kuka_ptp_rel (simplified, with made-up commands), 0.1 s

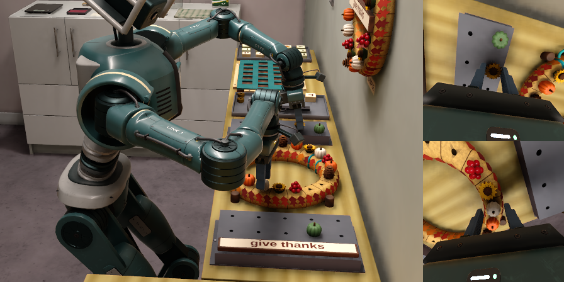R joints 84 39 -84 117 -93 94 -88, 387 -120 71, 0 0 -100, -25 -97 0, 46. L joints 103 54 -110 104 -94 71 -130, 500 265 63, 21 0 -98, 0 -100 0, 33. Torso joints 357. Base. Camera 359 -1385 769, -7 90 -43, 100 8 0

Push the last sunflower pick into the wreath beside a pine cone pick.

R: PTP_REL {A1 1.41, A2 0.03, A3 1.22, A4 -0.26, A5 1.90, A6 1.36, A7 -0.09}
R: GRIP(51.3)
L: PTP_REL {A1 1.19, A2 -0.29, A3 0.97, A4 -0.22, A5 1.25, A6 1.70, A7 -0.24}
L: GRIP(0.6)
